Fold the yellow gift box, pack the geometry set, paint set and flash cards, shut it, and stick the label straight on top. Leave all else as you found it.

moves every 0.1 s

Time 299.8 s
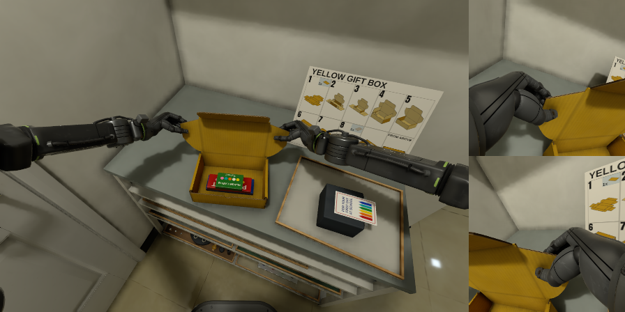C552 R532623368416550520524500597009t513522603i517544604m503544604r490543602l477545592e605576280 L457623376586551503504500400011t512473605i518450605m504449606r489449602l477447592e396562293

R506499495t500504501r500508500 L507499497500501500500
R507499494500501500500t500504501r500506500l500506500 L508499497
R506499495r500503500 L507499497
R504499496
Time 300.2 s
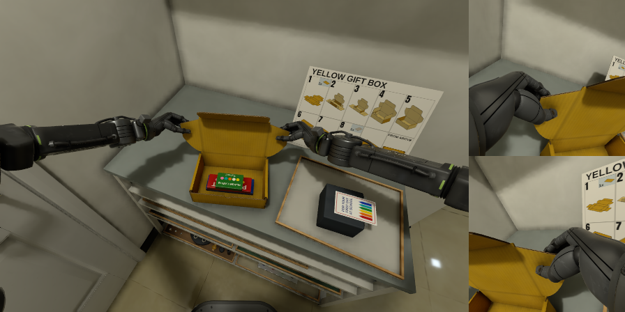C552 R534622367416550521524500597011t513526605i517550605m503550605r490551602l477552592e607576278 L460623375586551503503500400010t512472605i518450605m504449606r489449602l477447592e396562293

Rt499501500i501501500 L502500498
hold
Rm500501501
R500500499
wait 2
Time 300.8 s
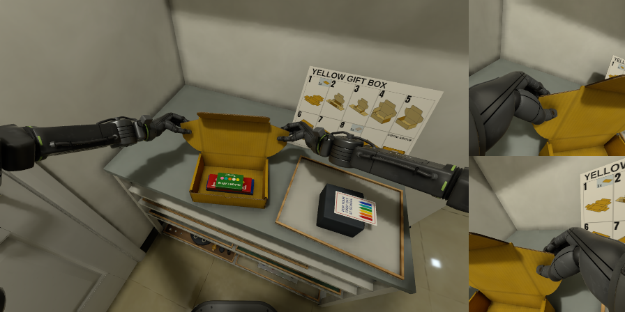C552 R534622367416550521524500597011t512527605i518551605m503551606r490551602l477553592e607576278 L460623375586551502503500400010t512472605i518450605m504449606r489449602l477447592e396562293

L500498498
hold
hold
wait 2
Rt500505500i500496501m500494500r500495500l500494500 Lt500494500i500505500m500506500r500505500l500505500
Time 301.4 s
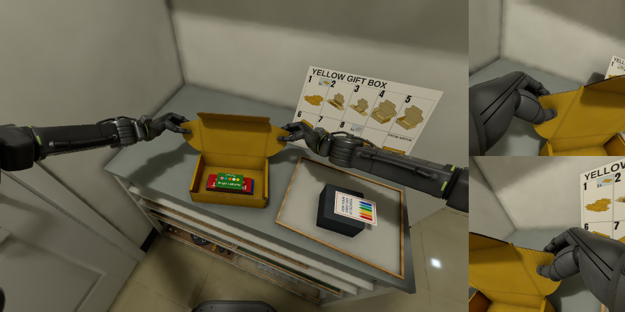C552 R534622367416550521524500597011t512527605i518551605m503551606r490551602l477553592e607576278 L460623375586551502503500400010t512472605i518450605m504449606r489449602l477447592e396562293

hold
Rt500506500i500495500m500494500r500495500l500494500 Lt500494500i500506500m500506500r500505500l500506500
Rt500501499i500494499m500496499r500494500l500494500 Lt500494499i500506499m500505499r500505500l500506500
R499499497500504500500t501505498i499496498m500499499r500494500l500495500 L501500497500496499500t501492497i499504498m500502498r500506500l500506500
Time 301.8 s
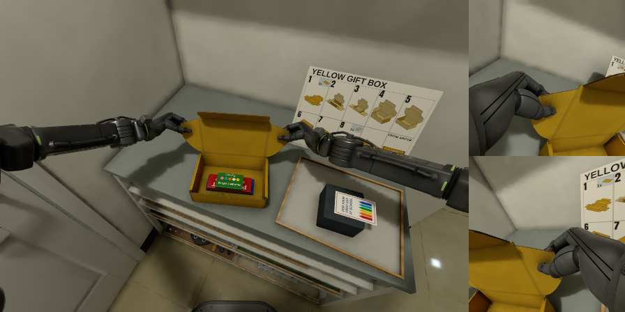C552 R534622367416550521524500597001t512531605i518546606m503545606r490545602l477546592e607576278 L460623375586551503503500400000t512468605i518454606m504455606r489454602l477454592e396562293

R498499494500511500500t501511495i499494497m500498498r500495500e501512492 L502500493500489499500t502486494i499506497m500503497
R498499490500518500500t502519493i499493497m500497498r500497499e501517489 L504500489500483499500t503480491i499507496m500504497r501503499l501502499
R497499488500521500500t502517493r501497498l500498499e499520489 L504499487500480500500t502481492i499508497r501504498l501502499
R497498488501522500500t502516494i500492497r501496498 L501498487500479500500
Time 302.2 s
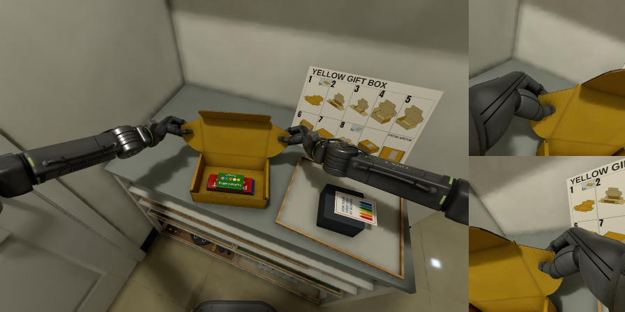C552 R535622364422550537542500591000t512533604i517544605m503544605r489543603l476543592e608580275 L462622372585550518521500402000t513465604i517454605m503455605r489457603l477457592e391573285

R496499489501522501500t502515494m501496498l501498499 L499499488500477500500t502483493i499510496l500501500
R494499490500523501500r500497498 L498499489500476500500
R493499489500524501500 L499499489500475500500i500509496e516551472
R492498489500524500500 L501499489501475500500e520542479
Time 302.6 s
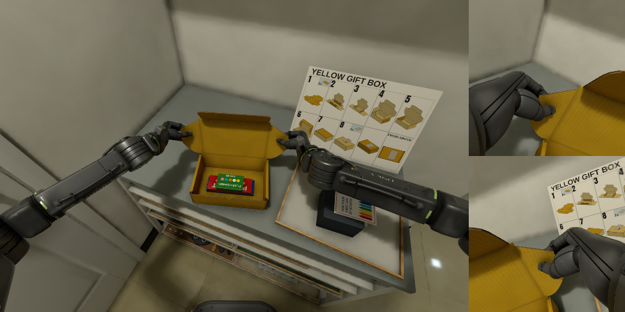C552 R533622362434550556564500577000t513533604i518544605m504544604r489543602l477544592e605587273 L461622370577551539545500411000t512466604i517456605m503456605r489456603l476456592e392594273

R491499489500524500500 L503499488501475499500
R490499489501524500500 L505499487501475499500i500507497m500503499l501503499
R486499487502524501500e466535505 L509500484502475499500
R477498485504522501500e452553493 L514500482503476499500
